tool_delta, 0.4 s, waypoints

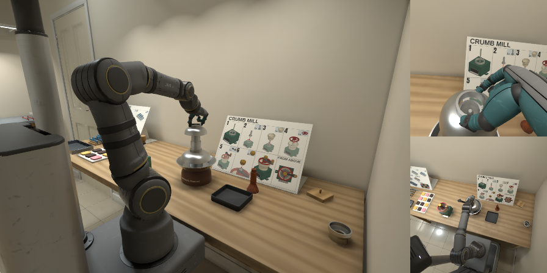R -39 175 867, -28 81 51, 89 1 47, 27, tips 12 11 104, 12 65 105, 5 38 53. Base. Camera 1301, 0 26 97, 100 1 0

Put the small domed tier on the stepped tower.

R496499504500500500485t501516497i502483497m500500501
